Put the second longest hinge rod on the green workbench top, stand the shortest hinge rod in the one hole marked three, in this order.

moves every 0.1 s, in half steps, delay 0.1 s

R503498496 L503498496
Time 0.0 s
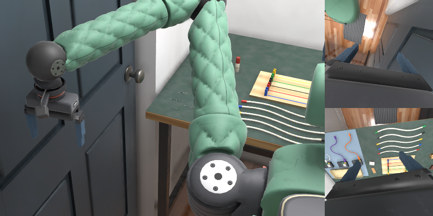C535 R645686578500600500403500525110e741646497 L440686475500600500403500526110e531630558

Le525494497
Le537464483
Le542444472
Le543440466
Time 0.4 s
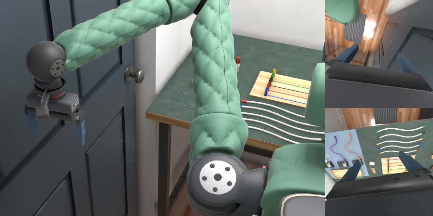C535 R645687578500600500403500525110e741646497 L440686475500600500403500526110e533625556

Le543442464
Le540444461
Le538446461
L500496498e536446459
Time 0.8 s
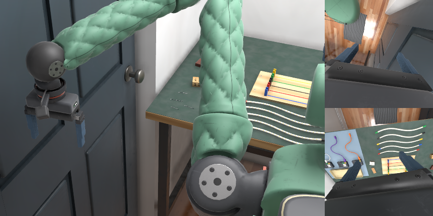C535 R645686577500600500403500525110e741646497 L441686475500600500403500525110e539610547

Le534446456
Le530450456
Le529450454
Le527452451
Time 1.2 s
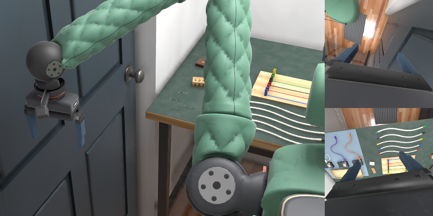C535 R645686577500600500403500525110e741646497 L440686475500600500403500525110e542596536

Le525456451
Le521456450
Le519458450
Le517460448
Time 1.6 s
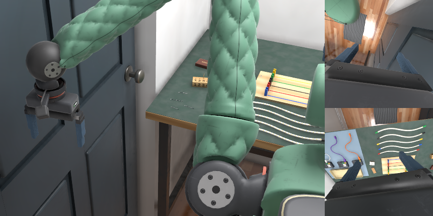C535 R645686577500600500403500525110e741646497 L440686475500600500403500526110e545584524

L509502509508500499500e515464448
L520510533523500495500e510460443
L534518557531500492500e513466449
L544524575531500492500e521478463
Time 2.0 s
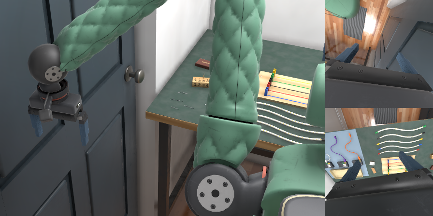C535 R645686577500600500403500525110e741646497 L443688480502599510403500525110e545574510

L552526588527500492500e533492478
L555526595523500493500e540502491
L556526593519500495500e544508502
L556524593517500496500e545512510
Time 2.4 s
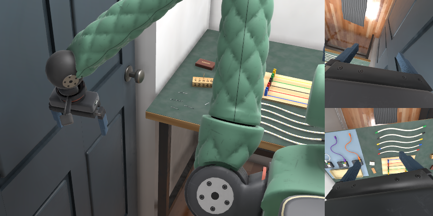C535 R645687577500600500403500525110e741647497 L454694499507596527403500525110e550571504

L552524588515500496500e546516515
L552524588513500496500e546520519
L552524590512500498500e550524521
L554524592512500498500e551526525
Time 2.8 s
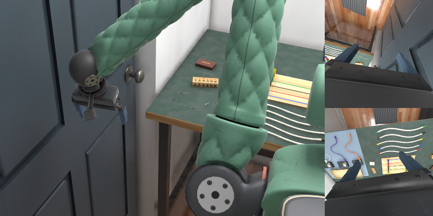C535 R645686577500600500403500525110e741647497 L465699518510593536403500525110e558573505

L554524590510500497500e549530525
L552524590508500497500e549532527
L552524590508500497500e549534527
L552524590508500497500e547536527
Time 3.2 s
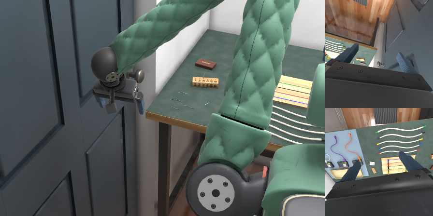C535 R645687577500600500403500525110e741646497 L476705538511590542403500525110e568578509

L552522590508500499500e547540527
R498496498 L552522590508502499500e546540529
L552524590506502499500e544542530
L550524590506500499500e542542528
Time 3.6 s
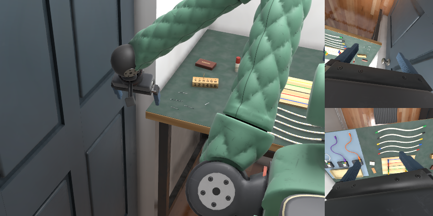C535 R645686577500600500403500525110e741646497 L487710558512588546403500526110e577584513

L550524588506500497500e541542528
L550522590e538544530
L550524592504500499500e516524518
L550524590506500499500e494508511
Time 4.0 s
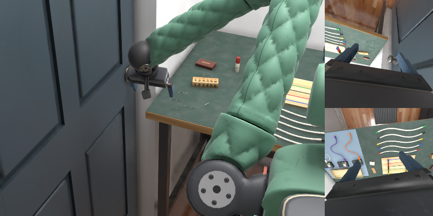C535 R645686577500600500403500525110e741646497 L498716577513587548403500526110e585591517

L548522588506500499500e501518518
L548522588504500499500e518536531
L552524590504500499500e523546536
L552526590504500499500e523548536
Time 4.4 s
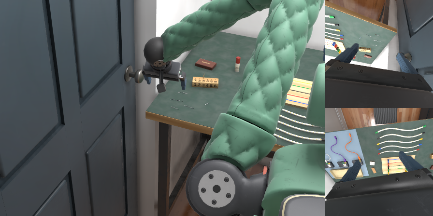C535 R645686577500600500403500525110e741646497 L509721596513585551403500525110e586593519

L552526592504500499500e521550537
L550524590504500499500e519550537
L548524588e515550536
L548526588504500501500e513552538
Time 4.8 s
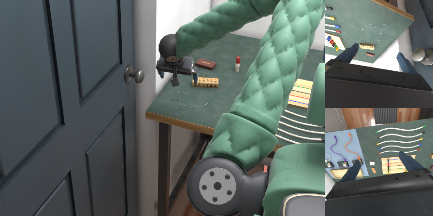C535 R645686578500600500403500525110e741646497 L520727616514584553403500525110e590601524

L550526590
L548526588504500499500
L548528588
L546528587e518574543
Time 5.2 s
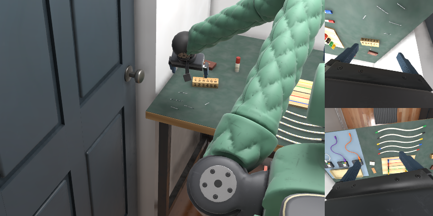C535 R646686577500600500403500525110e741646497 L531733635514583554403500525110e593610530

L549530586
L549534586502500500500
L542534577
L535534566
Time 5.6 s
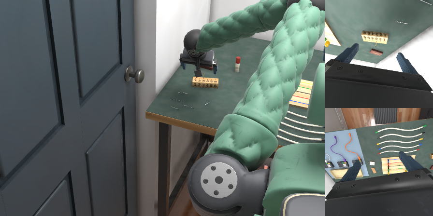C535 R646686577500600500403500525110e741646497 L541740654514583555403500525110e596623537

L524530548
L514526530502500498500
L506518513
hold
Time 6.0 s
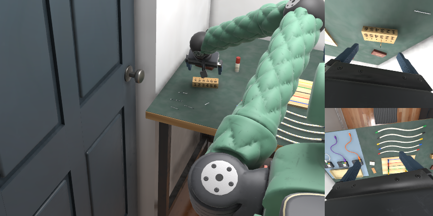C535 R646686577500600500403500525110e741646497 L546747663515582555403500525110e596631542

hold
hold
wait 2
L496498497
L494496497
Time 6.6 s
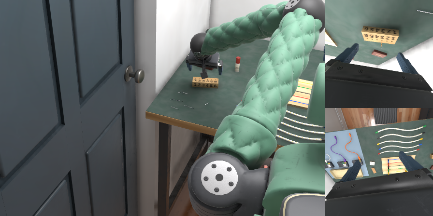C535 R646686577500600500403500525110e741646497 L547747663515582555403500525110e596632543

hold
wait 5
L498498498
hold
L498506500500500500460
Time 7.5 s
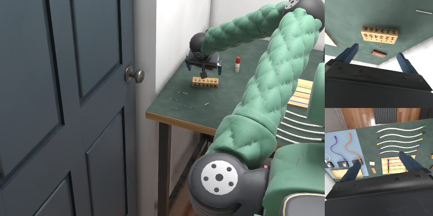C535 R646686577500600500403500525110e741646497 L546747663515582555403500525110e596632543

L495520503500500500460e487530522
L494530503500500500460e485534524
L494526501502500500460e487532522
L496516499502500500460
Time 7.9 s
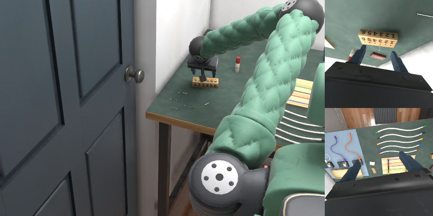C535 R646687577500600500403500525110e741646497 L546752664515582555403500525064e595634544

L498504498500500500460
hold
hold
hold
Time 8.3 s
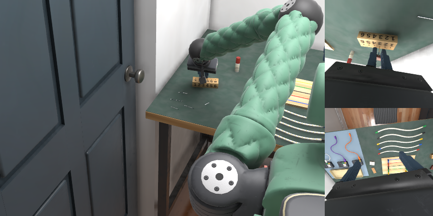C535 R646686577500600500403500525110e741646497 L546753664514582555403500525013e594635545

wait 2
L496498497500500500497
hold
L498498498500500500497
hold
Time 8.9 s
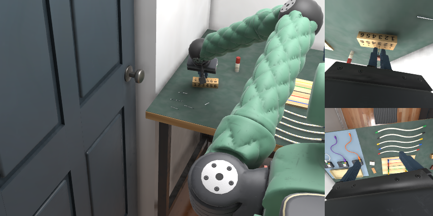C535 R645686577500600500403500525110e741646497 L546754664514582555403500525010e594635545

L498498498500500500497
hold
L498492498
L498484498
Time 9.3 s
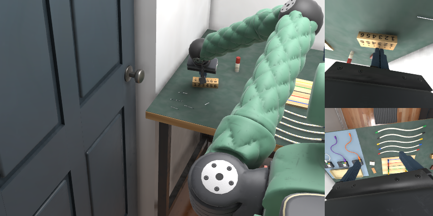C535 R646686577500600500403500525110e741646497 L546754664514582555403500525000e594635545

L498476498
L498472498
L498476498
L498486498
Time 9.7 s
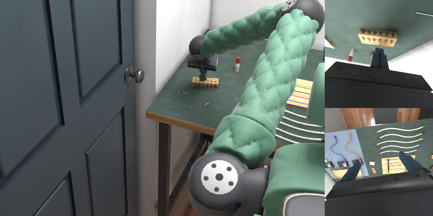C535 R645686577500600500403500525110e741646497 L546750664514582555403500525000e595633544

hold
hold
L497492494490506503500
L498486488477512507500
